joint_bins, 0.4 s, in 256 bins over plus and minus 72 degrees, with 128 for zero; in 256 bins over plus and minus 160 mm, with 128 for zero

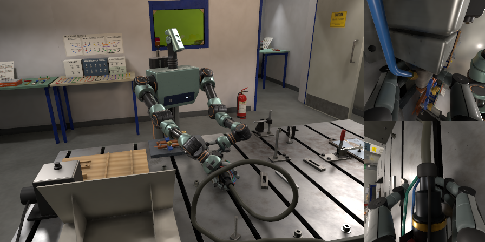R joints 60 0 28 36 -47 105, 838 -143 37, 67 43 -61, -21 -68 -70, 49, tips 0 -39 145, 12 28 147, -12 25 147. L joints 50 -14 41 51 -104 89, 553 -87 40, -38 -79 -49, -14 -48 87, 11, tips 0 13 142, 12 -16 145, -12 -14 144. Torso joints 623. Base. Camera 1640 -816 707, -83 45 -34, 49 87 -4

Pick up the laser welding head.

128 128 128 128 128 128 84 128 128 128 128 123 128 128 124 128 128 128 129 128 128 128 33 128 135 130 128 123 130 128 123 130 128 128 128 128
